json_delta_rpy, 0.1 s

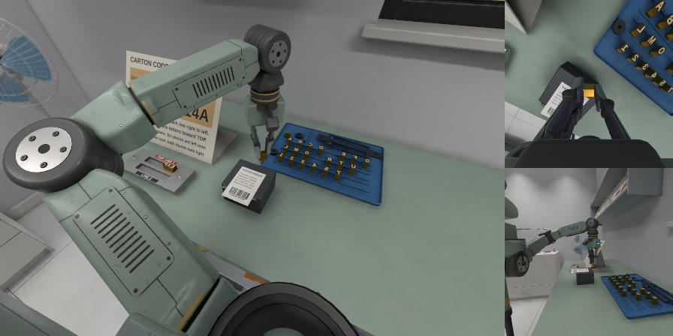R 636 151 954, 1 0 -100, 52 -85 1, 17. Base. Head 21 46. Camera 231 28 1319, 64 24 -73, 35 -94 0

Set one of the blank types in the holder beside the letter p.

{"arm": {"position": {"x": -6.2, "y": 26.7, "z": 0.2}, "rotation": {"roll": 0.2, "pitch": 0.0, "yaw": 4.3}, "grip": 0.10}}
